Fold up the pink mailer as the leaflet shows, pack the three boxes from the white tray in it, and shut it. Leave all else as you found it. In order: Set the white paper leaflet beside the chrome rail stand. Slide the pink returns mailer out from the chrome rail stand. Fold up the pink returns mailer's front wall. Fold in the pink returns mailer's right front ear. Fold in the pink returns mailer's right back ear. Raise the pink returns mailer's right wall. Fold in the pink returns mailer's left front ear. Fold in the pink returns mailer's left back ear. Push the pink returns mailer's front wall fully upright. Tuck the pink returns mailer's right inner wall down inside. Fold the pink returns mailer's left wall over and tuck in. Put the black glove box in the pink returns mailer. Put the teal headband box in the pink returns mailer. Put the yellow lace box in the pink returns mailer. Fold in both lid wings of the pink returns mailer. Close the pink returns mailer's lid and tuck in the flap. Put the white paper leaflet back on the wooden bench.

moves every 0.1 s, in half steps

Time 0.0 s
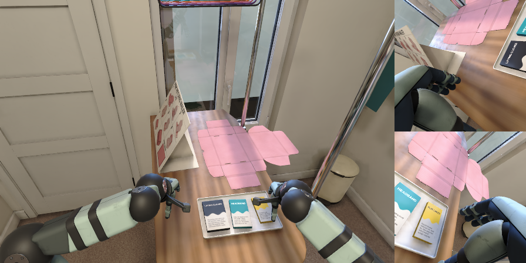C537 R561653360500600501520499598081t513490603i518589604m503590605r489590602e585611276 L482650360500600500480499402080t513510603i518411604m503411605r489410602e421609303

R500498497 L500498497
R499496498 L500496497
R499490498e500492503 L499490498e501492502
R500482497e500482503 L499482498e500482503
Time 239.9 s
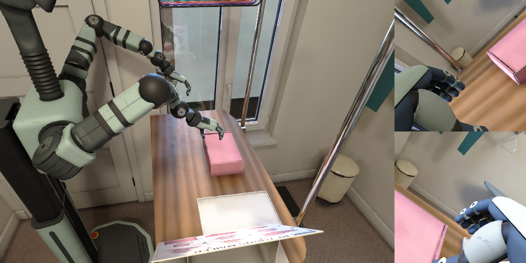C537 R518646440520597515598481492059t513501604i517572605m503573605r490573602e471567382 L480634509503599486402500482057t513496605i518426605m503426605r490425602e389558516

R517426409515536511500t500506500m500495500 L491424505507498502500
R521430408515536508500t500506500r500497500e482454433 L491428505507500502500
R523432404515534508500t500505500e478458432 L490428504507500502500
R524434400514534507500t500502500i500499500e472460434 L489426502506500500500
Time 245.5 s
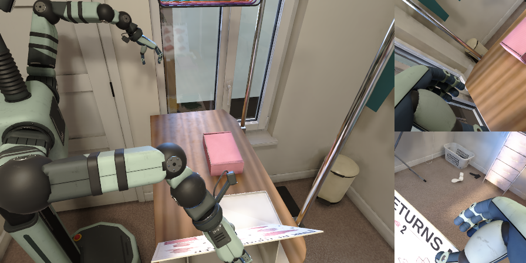C537 R526630316541587529538513409041t513513604i517566605m504566605r490567602e433571311 L448596513500600500402500478057t513496605i518426605m503426605r490425602e353543499

R504534526499500498500t500505500i500495500m500496500r500495500
R501530526t500507499
R499522520t499500500i500499500r500499500
R499514514t500502500i500498500m500497500r500498500
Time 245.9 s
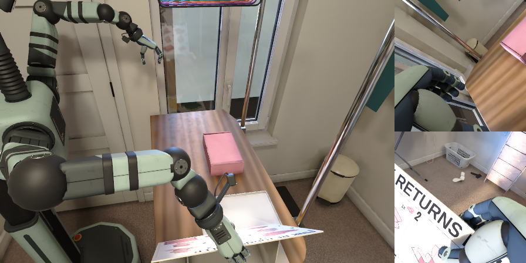C537 R527637321541586529538513408030t513519604i517561605m504562605r490562602e436572313 L448596513500600500402500478057t513496605i518426605m503426605r490425602e353543499

R498506507t500503500i500496500m500495500r500495500
Rt500504500m500495500
Rt500504500i500496500m500495500r500495500
Rt500503500i500496500m500495500r500495500
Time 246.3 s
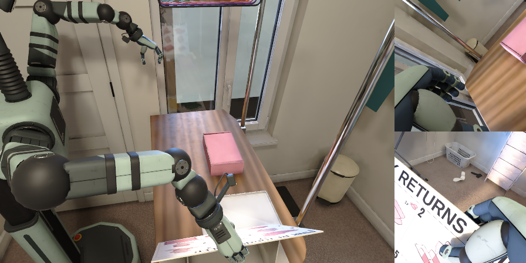C537 R527638322541586529538513408024t513521604i517558605m504557605r490558602e437573313 L448596513500600500402500478057t513496605i518426605m503426605r490425602e353543499

Rt500503500i500496500m500495500r500495500
Rt500504500i500496500m500495500r500495500
R498498501i500496500m500495500r500495500
Rt500504500i500496500m500495500r500495500
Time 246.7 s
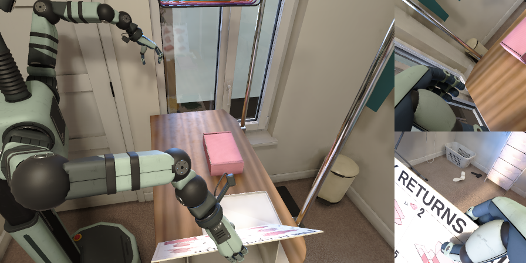C537 R527638322541586529538513408015t513525604i517553605m504551605r490552602e437573313 L448596513500600500402500478057t513496605i518426605m503426605r490425602e353543499

Rt500504500i500495500m500495500r500495500
Rt500504500i500495500m500495500r500495500
Rt500504500i500497500m500495500r500495500
Rt500504500i500501500m500496500r500495500
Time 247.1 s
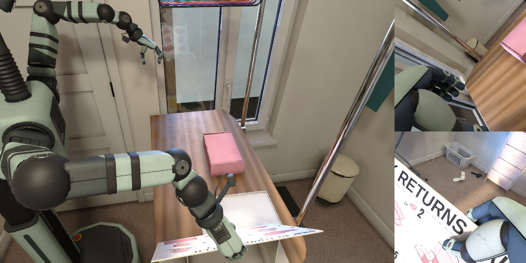C537 R527638322541586529538513408005t513530604i517549606m504545606r490545602e437573313 L448596512500600500402500478057t513496605i518426605m503426605r490425602e353543499

Rt499504500m500497500
Rt499504500
Rt500502499i500498499m500498499
Rt501512495i500491497m500495497r500498500
Rt503522489i499485494m501491495
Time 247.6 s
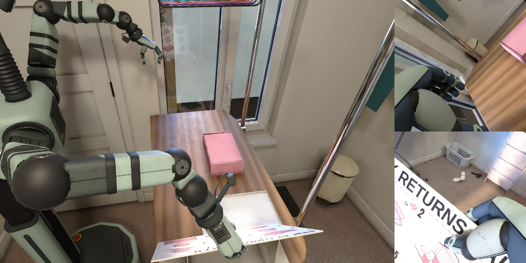C537 R527638322541586529538513409000t513533604i517549605m503543606r490542602e437573313 L448596513500600500402500478057t513496605i518426605m503426605r490425602e353543499

Rt504528485i499483493m501490494
Rt503526486
R496496501m499490494
Rm498489494
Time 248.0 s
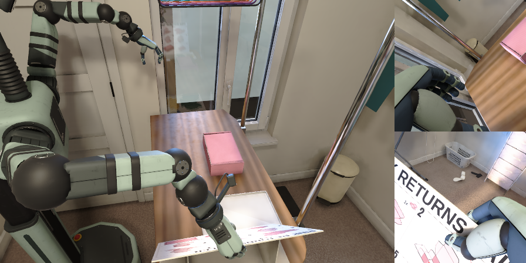C537 R527638322541586529538513409000t515535603i515547605m506542605r490540602e437573313 L448596513500600500402500478057t513496605i518426605m503426605r490425602e353543499

hold
Rt501524487
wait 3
R496496501
hold
R496496501
hold
hold
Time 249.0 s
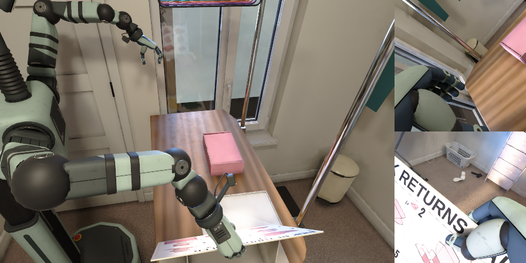C537 R527638322541586529538513409000t514536603i515547605m504542605r490540602e437573313 L448596512500600500402500478057t513496605i518426605m503426605r490425602e353543499

R492482525
R488466550t500524487i502484492
R485460563
R487462561
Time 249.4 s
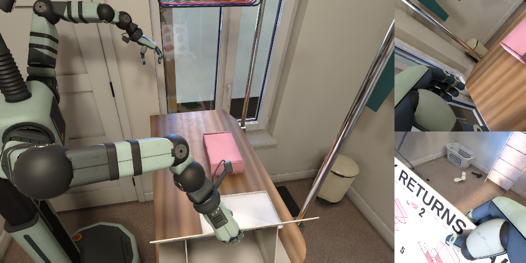C537 R526633330541586529538513409000t514535603i517546605m504542606r490540602e437569317 L448596512500600500402500478057t513496605i518426605m503426605r490425602e353543499

R487464561i500486493m500489493
R486466560i499487494r501495498
R486466551i499489495r501494497
R487466540
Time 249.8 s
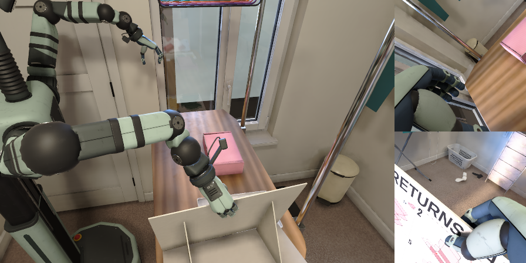C537 R524628341541586529538513409000t513534604i518545604m505543605r490541603e438563324 L448596513500600500402500478057t513496605i518426605m503426605r490425602e353543499

R491462523
R497458508m499488493r500498499
R497454500
R497456500
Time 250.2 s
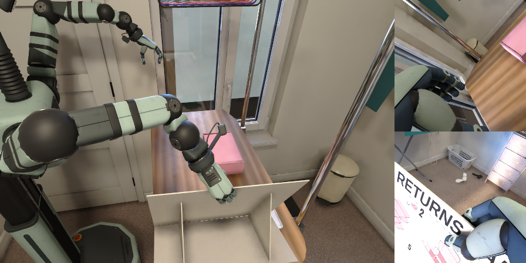C537 R523620346541586529538513409000t514534604i519546604m504542605r490538601e437559327 L448596513500600500402500478057t513496605i518426605m503426605r490425602e353543499

R497470500m501490494r501500500
R497486500
hold
Rm503492495r500497498
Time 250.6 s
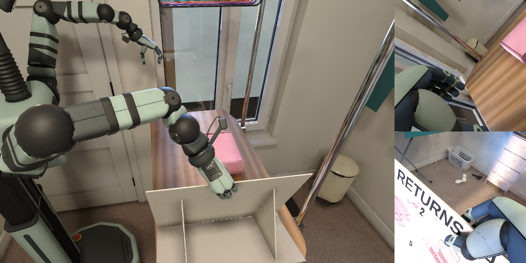C537 R523615345541586529538513409000t514535604i519546604m502541605r490539602e436558327 L448596513500600500402500478057t513496605i518426605m503426605r490425602e353543499

hold
hold
Rm499489494
R494498500
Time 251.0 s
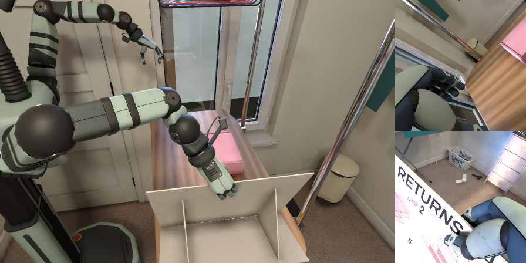C537 R523615345541586529538513409000t515534604i519546604m506542605r489538601e436558327 L448596513500600500402500478057t513496605i518426605m503426605r490425602e353543499

hold
hold
R497496500
hold
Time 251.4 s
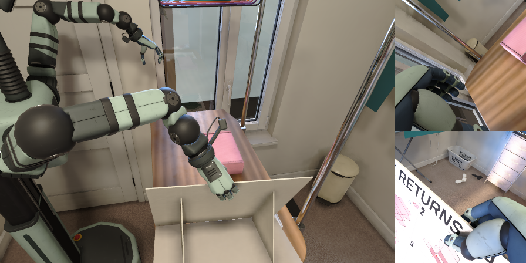C537 R523615345541586529538513409000t515534604i519546604m503541605r489538601e436558327 L448596513500600500402500478057t513496605i518426605m503426605r490425602e353543499

R488490508500492500500
R473480521500480500500
R464470531500470500500
R459468535500466500500t498526486i498488495m501490494e474502467
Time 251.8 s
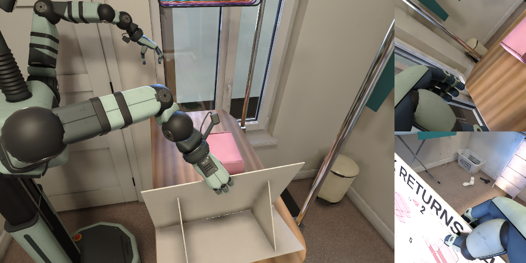C537 R519612349537587534550512414000t515534604i519546604m503541605r489538601e432557323 L448596513500600500402500478057t513496605i518426605m503426605r490425602e353543499

R457470539500466500500
R460476542501466502500
R461480547501466502500
R461486547502466499500
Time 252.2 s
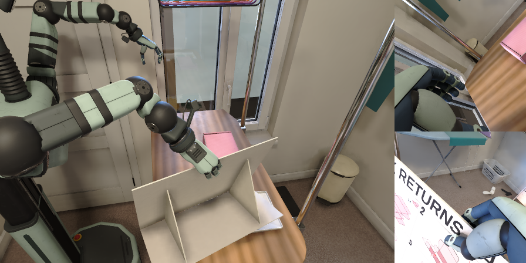C537 R511608357528587541567513427000t514534604i519546605m504542605r489538601e427558317 L448596513500600500402500478057t513496605i518426605m503426605r490425602e353543499

R459490551502468499500
R456494554500468500500
R455496558501468502500e501508492
R453496562501468502500e509514492
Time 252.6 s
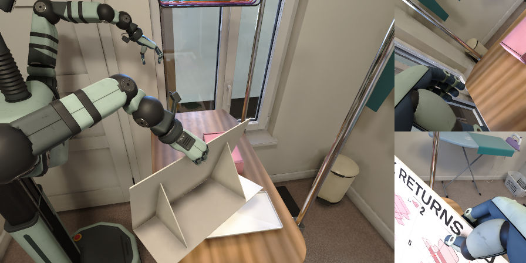C537 R501607370516586548585513448000t514534604i519546605m504542605r489538601e425559314 L448596513500600500402500478057t513496605i518426605m503426605r490425602e353543499

R453496565500470500500e510510499
R452498567500470500500e512508505
R454498572500468500500e516504510
R453498575501468502500e520504514
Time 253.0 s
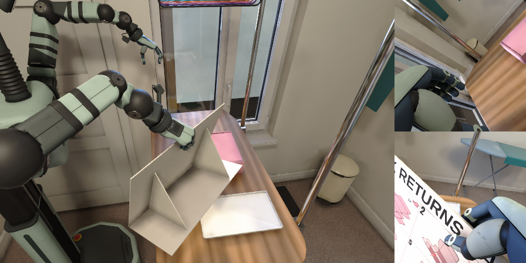C537 R491607385505587550594512469000t514534604i519546605m504542605r489538601e428561314 L448596513500600500402500478057t513496605i518426605m503426605r490425602e353543499

R456496575501470502500e523502520
R460496576500470500500
R463496580500468500500
R466496580503468500500t497526486i498487494
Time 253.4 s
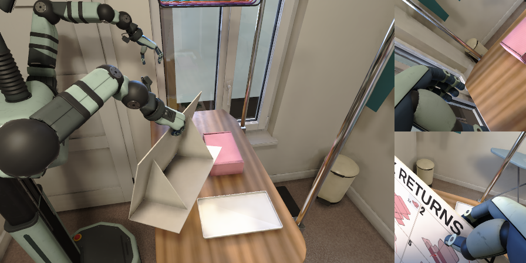C537 R483607399495587549598513488000t514534604i519546605m504542605r489538601e431559320 L448596513500600500402500478057t513496605i518426605m503426605r490425602e353543499

R472498577503472500500
R476500579500476500500
R477500583500478500500
R477500586502480499500
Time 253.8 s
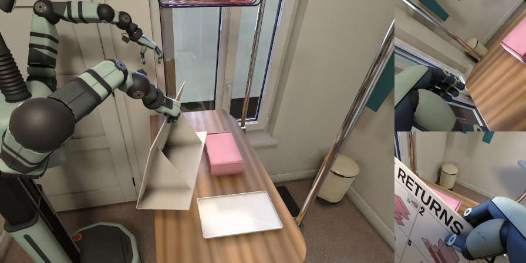C537 R476607419484587547599513510000t514534604i519546605m504542605r489538601e435555330 L448596513500600500402500478057t513496605i518426605m503426605r490425602e353543499

R477504586502480499500
R478506585500480500500
R478508585501480502500
R480510584501480502500
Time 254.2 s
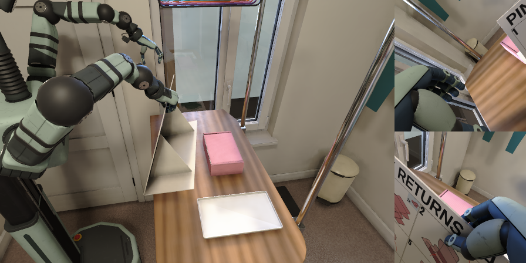C537 R471609438477587544596513525000t514534604i519546605m504542605r489538601e439553345 L448596513500600500402500478057t513496605i518426605m503426605r490425602e353543499

R483510581502480499500
R484510577502480499500
R483508573500482500500
R485510568500490500500
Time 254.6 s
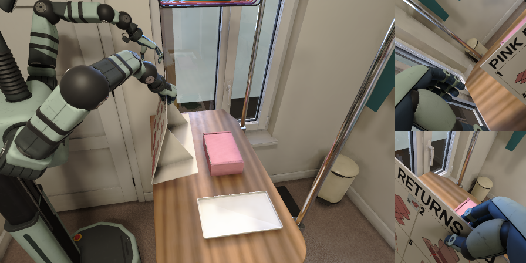C537 R468612453471587541592513538000t514534604i519546605m504542605r489538601e441553359 L448596513500600500402500478057t513496605i518426605m503426605r490425602e353543499

R485510566503496500500
R487512564503498500500
R487514561502498499500
R488514560500496500500
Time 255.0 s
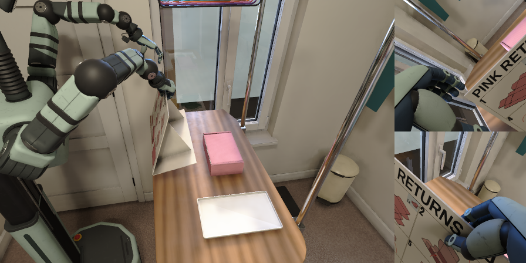C537 R465615468469586540590513541000t514534604i519546605m504542605r489538601e441555373 L448596513500600500402500478057t513496605i518426605m503426605r490425602e353543499

R490516556
R492518555500498500500
R492518552502498499500
R492518549502496499500
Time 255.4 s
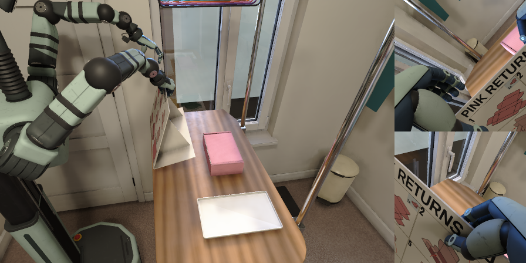C537 R463620483468586539589513544000t514534604i519546605m504542605r489538601e440559386 L448596513500600500402500478057t513496605i518426605m503426605r490425602e353543499

R494512536
R496506514
R497498500
hold
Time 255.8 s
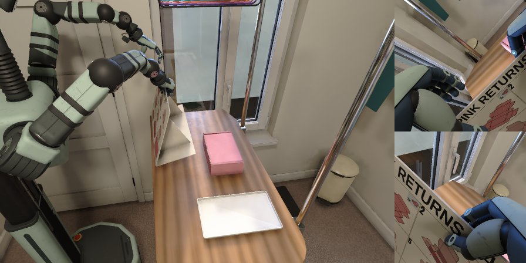C537 R462622488468586539588513545000t514534604i519546605m504542605r489538601e439561391 L448597513500600500402500478057t513496605i518426605m503426605r490425602e353543499

hold
R499496496
hold
R500496494
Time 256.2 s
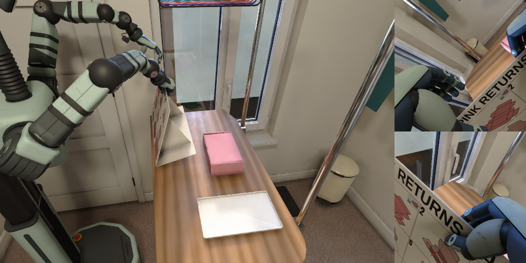C537 R462622488468586539589513545000t514534604i519546605m504542605r489538601e439561391 L448596513500600500402500478057t513496605i518426605m503426605r490425602e353543499

R502496493
hold
Rt496526485i498486493r501497499
hold
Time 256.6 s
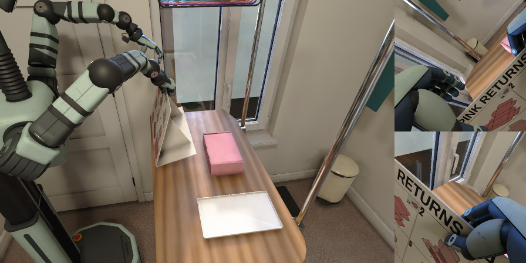C537 R463622488468586539589513545000t514534604i520546605m504541605r489538601e439561391 L448596513500600500402500478057t513496605i518426605m503426605r490425602e353543499

R500500497
R504512499
R510528499
R511534498
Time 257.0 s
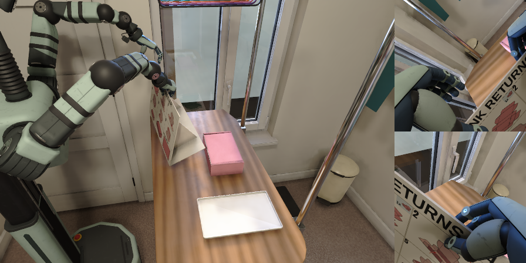C537 R464624488468586539589513545000t513532604i523542603m504541605r489540603e440563391 L448596513500600500402500478057t513496605i518426605m503426605r490425602e353543499

R510534496
R507530496t499529485r502494497
R503528497
R510522499i494488494
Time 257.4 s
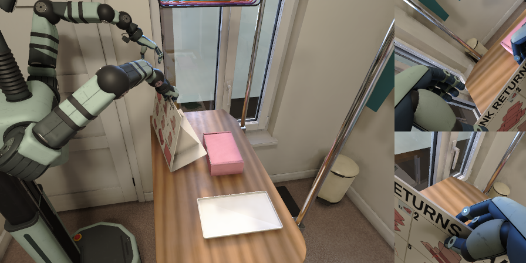C537 R466631489468586539589513545000t513532604i523543603m504541605r490539602e442567393 L448596513500600500402500478057t513496605i518426605m503426605r490425602e353543499

R521514500
R530516504
R535518504t499529484i501493497r501495498
R534520502i502495498
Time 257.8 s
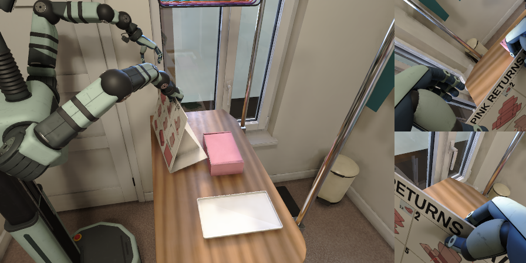C537 R473634490468586539588512545000t513533604i515544604m504541605r490539602e443571395 L448596513500600500402500478057t513496605i518426605m503426605r490425602e353543499

R531520502
R527512503t499526486i500488495m501489493
R523508502
R514504501
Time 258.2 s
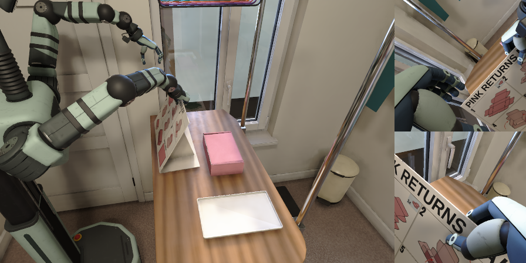C537 R479638492468586539588513545000t514536603i515547605m502542605r491538602e444576398 L448596513500600500402500478057t513496605i518426605m503426605r490425602e353543499

hold
R499498496t498524486m503488492r500497498
hold
R497498497t498520490i501489495m503490494r500498498
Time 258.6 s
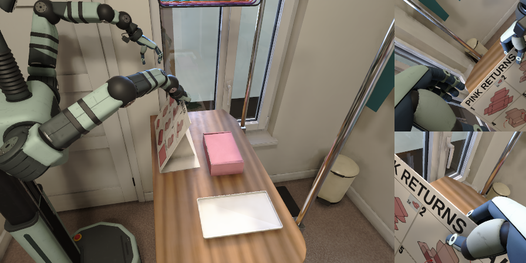C537 R480639492468586539588513545000t513536603i515547605m503542605r490538602e444576398 L448596513500600500402500478057t513496605i518426605m503426605r490425602e353543499

R497498497t499508497i501496499m501496498r500499500
Rt500499500i500501500m499500500r500500501
Rm500501500r501501500
Ri500501500
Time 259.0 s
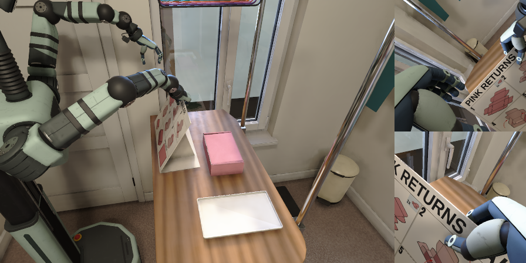C537 R480639492468586539589513545000t514534604i515549605m501543605r490539603e444576398 L448596513500600500402500478057t513496605i518426605m503426605r490425602e353543499

Rt499500500i500501500m500501500r500502500
Rt499498500i500502500m500503500r500503500
Rt499493500i500507500m500508500r500507500
Rt499488500i501511499m501512499r500512500
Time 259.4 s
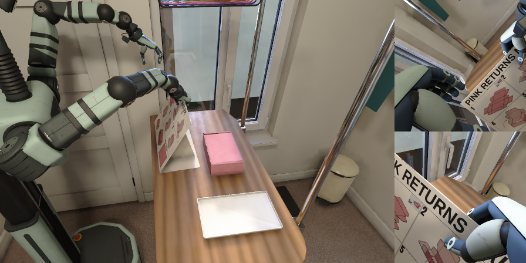C537 R480639492468586539589513545008t513530603i515553605m501548605r491544602e444576398 L448596513500600500402500478057t513496605i518426605m503426605r490425602e353543499

Rt500487501i501515499m500511500r499517501
Ri502509500m501508500r499512500
Rt500495501i502502501m501506501r499508500
Ri501497501m502503500r500504500
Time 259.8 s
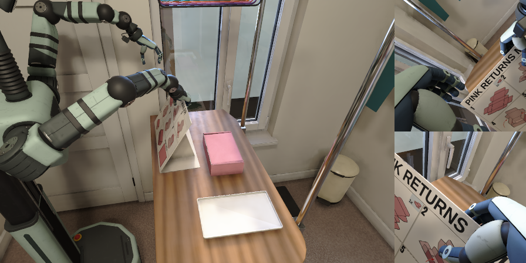C537 R480639492468586539589513545029t513519605i517563605m502559605r489558602e444576399 L448596513500600500402500478057t513496605i518426605m503426605r490425602e353543499

Ri501496500m501502500r500503500
hold
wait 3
R499496496t500499500i500501500m500501500r500501500
R509482495t500495500i500504500m500505500r500505500
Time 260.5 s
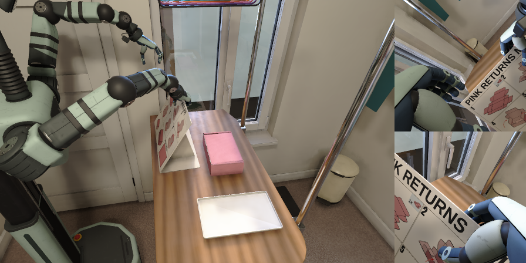C537 R480639492468586539589513545029t513519605i518560605m503560605r490561602e444576399 L448596513500600500402500478057t513496605i518426605m503426605r490425602e353543499

R522464495t500492500i500507500m500508500r500508500
R528444492
R527432485t500500499i500500501m500499500r500499500
R518428472t500499500i500501500m501500500r500501500
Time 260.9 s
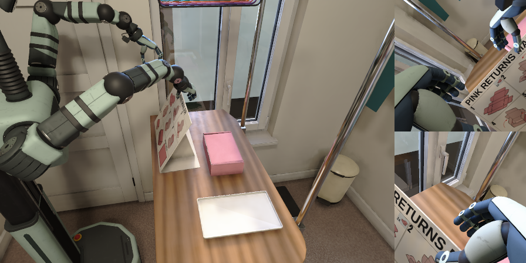C537 R486626490468586539589513545040t513513604i518566606m503566605r490566602e442574399 L448596513500600500402500478057t513496605i518426605m503426605r490425602e353543499

R509430455t500496500i500504500m500503500r500504500
R500434439t500491500i500509500m500509500r500509500
R495440427t500499500i500501500m500501500r500500499
R490448421493502495500t500499500i500501500m500501500r500501500e500456436
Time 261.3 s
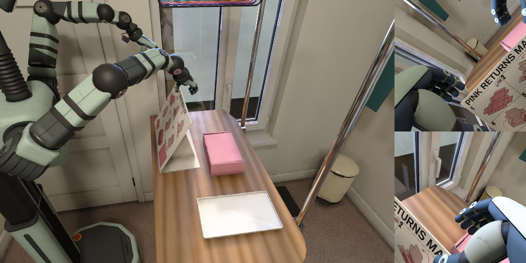C537 R486613477469587539589512544050t513508605i518571606m503571605r490571602e443563387 L448596513500600500402500478057t513496605i518426605m503426605r490425602e353543499

R486454417488506489500t500497500i500502500m500503500r500503500e487450442
R478460413484508485500t500492500i500508500m500508500r500508500e475446440
R469464406484508485500t500489500i500510500m500510500r500510500
R461466396484508485500t500488500i500509500m500511500r500511500
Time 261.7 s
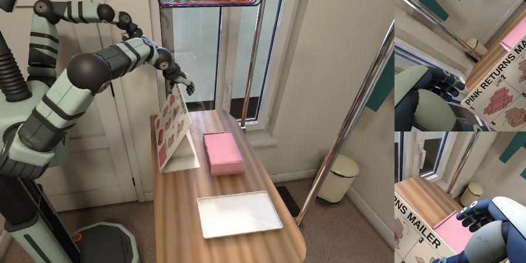C537 R482605458481593531592507538066t513500605i518579606m503579606r489579602e438552373 L448596513500600500402500478057t513496605i518426605m503426605r490425602e353543499

R457470389484508485500t500491500i500508500m500509500
R451476381483508486500r500505500
R448484381484506487500i500503500
R465492419489504491500
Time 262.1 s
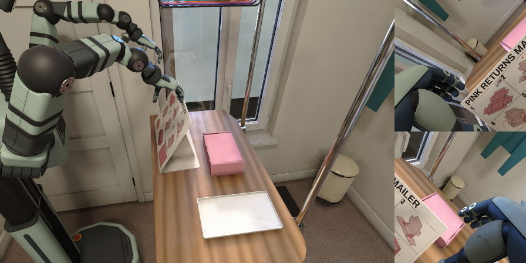C537 R472601434493598521595500533080t513493604i518585605m503586606r489586602e428542354 L448596513500600500402500478057t513496605i518426605m503426605r490425602e353543499

R487496469
hold
hold
hold
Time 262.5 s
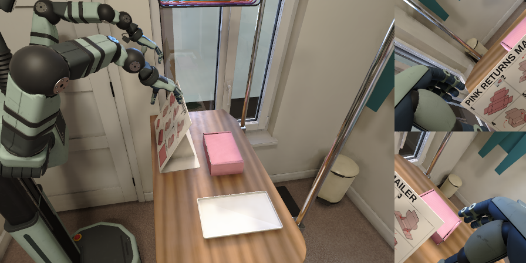C537 R472601433493598520595500532080t513493604i518585606m503586606r489586602e427542351 L448597513500600500402500478057t513496605i518426605m503426605r490425602e353543499

hold
R493498495
R493498495
hold
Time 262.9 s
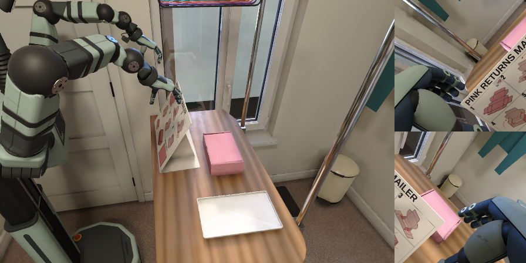C537 R472601432493598520595500532080t513493604i518585606m503586606r489586602e427542351 L448596513500600500402500478057t513496605i518426605m503426605r490425602e353543499

hold
hold
hold
hold
hold
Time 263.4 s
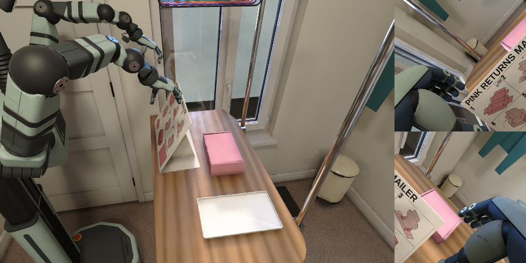C537 R472601433493598520595500532080t513493604i518585606m503586606r489586602e427542351 L448596513500600500402500478057t513496605i518426605m503426605r490425602e353543499

hold
hold
hold
hold
